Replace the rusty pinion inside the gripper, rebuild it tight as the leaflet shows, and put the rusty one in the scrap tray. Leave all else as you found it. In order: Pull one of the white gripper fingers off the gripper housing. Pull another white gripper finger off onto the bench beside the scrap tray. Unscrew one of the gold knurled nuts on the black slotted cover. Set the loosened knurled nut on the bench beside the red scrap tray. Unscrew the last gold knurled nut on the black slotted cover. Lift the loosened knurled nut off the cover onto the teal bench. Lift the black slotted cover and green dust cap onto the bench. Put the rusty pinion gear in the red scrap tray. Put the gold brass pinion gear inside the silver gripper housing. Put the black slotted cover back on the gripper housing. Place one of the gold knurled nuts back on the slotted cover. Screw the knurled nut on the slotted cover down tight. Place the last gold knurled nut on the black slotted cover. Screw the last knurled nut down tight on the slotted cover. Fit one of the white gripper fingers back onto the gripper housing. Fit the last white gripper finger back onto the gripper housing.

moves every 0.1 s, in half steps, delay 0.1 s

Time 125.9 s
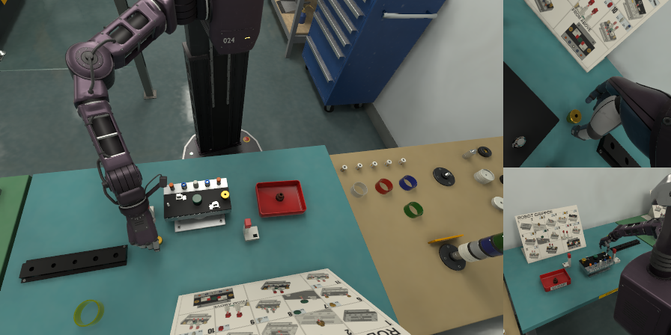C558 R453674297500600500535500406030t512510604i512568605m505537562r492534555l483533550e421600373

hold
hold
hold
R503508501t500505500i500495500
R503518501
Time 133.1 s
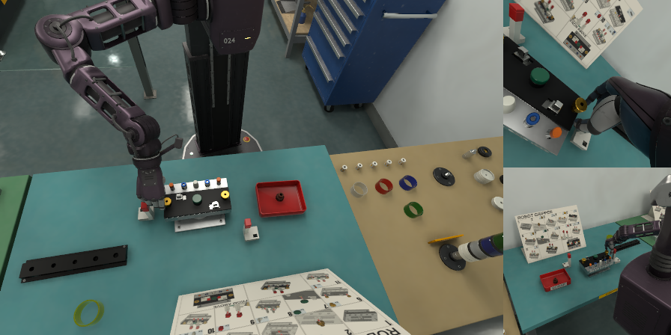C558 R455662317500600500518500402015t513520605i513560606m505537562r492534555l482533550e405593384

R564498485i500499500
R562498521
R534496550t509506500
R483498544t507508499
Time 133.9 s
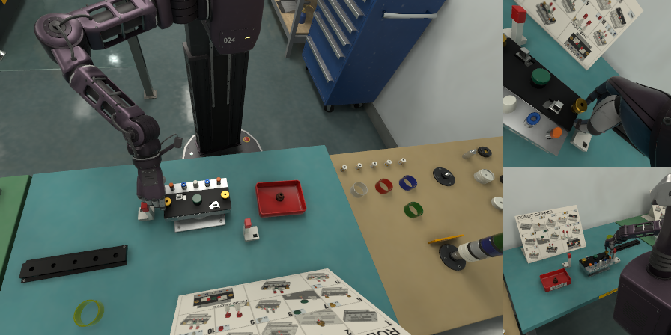C558 R455662317501600500519500402016t513520604i513560606m505537562r492534555l482533550e405594384

R563498485i500499500e538494464
R562498521
R536496551t508505500
R486498545t508508500
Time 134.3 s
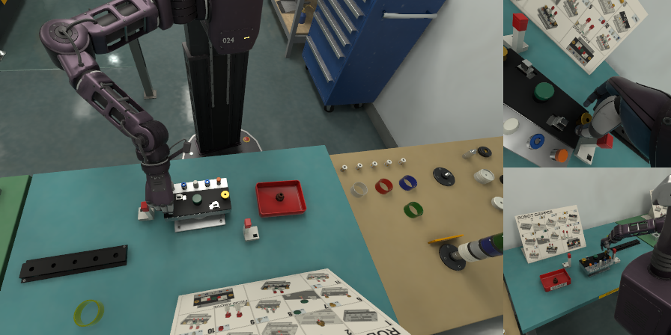C558 R464662319500600500519500402017t511518605i513559606m505537562r492534555l482533550e409593381

R441500518t502502500
R441500482
R465502453i499494499
R518498458i499494499
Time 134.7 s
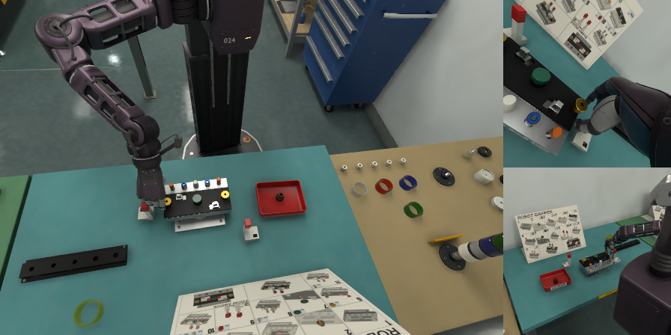C558 R455662317501600500519500402015t513520605i513560606m505537562r492534555l482533550e405593384

R563498485i499498500
R563498523
R536498551t508505500e493494504
R486498545t507508500e471496527
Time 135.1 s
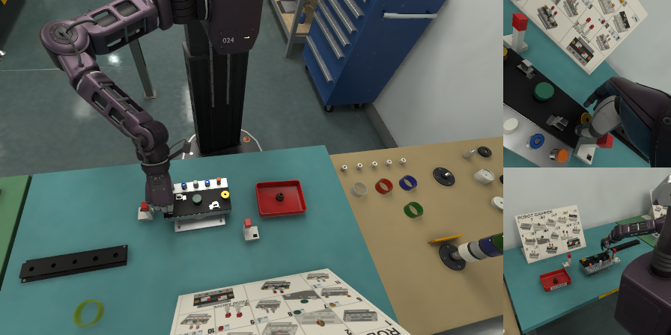C558 R464662319500600500519500402017t512518605i512559606m505537562r492534555l482533550e409593381

R441500518t501502500
R441500482
R465502453
R518500458i500495499
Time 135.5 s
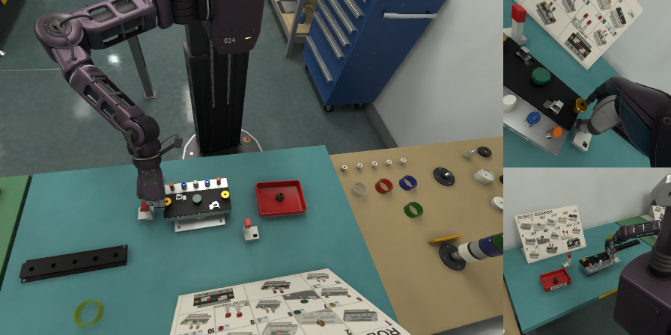C558 R455662317500600500519500402015t513520605i512560606m505537562r492534555l482533550e405593384

R564498485
R563498523
R536496551t508505500
R486498545t508508500i500501500
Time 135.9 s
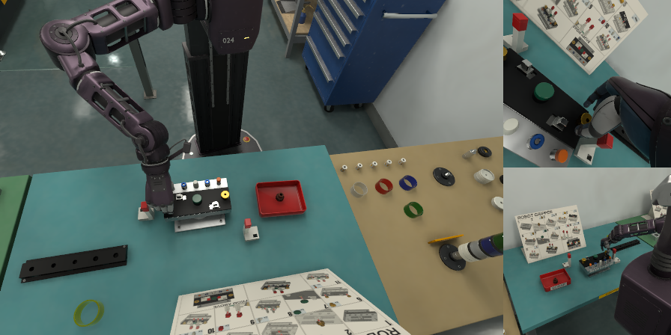C558 R464662319500600500519500402017t511518605i512558605m505537562r492534555l482533550e409594381

R441500518t502502500
R443500481e480494517
R465502453i499493499
R518498458
